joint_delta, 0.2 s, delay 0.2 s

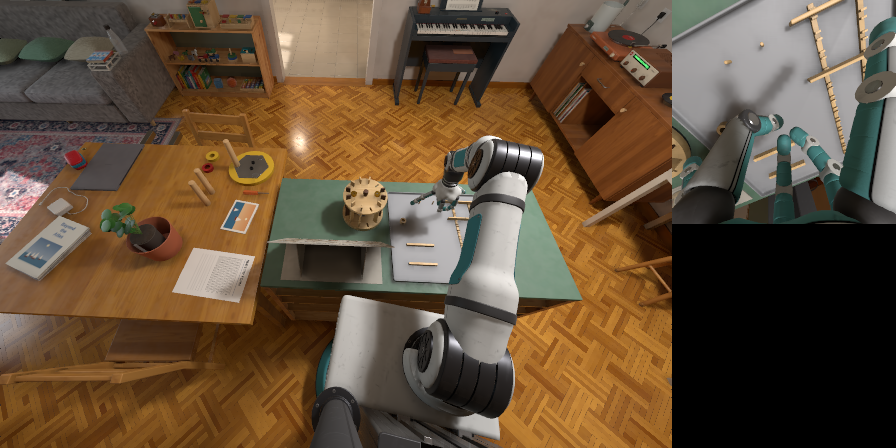R joints 7 65 72 -11 44 159, 696 -115 131, -1 -13 -99, -93 -36 6, 14, tips 0 -15 146, 113 -37 129, 9 12 147, -9 12 146, -112 -37 129. Torso joints 864. Base. Camera 11 200 995, 50 10 -86, 20 -98 0

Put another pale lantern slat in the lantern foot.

R543618360482513584501t500499500i500500500m500500500r500500500l500500500 B500500500
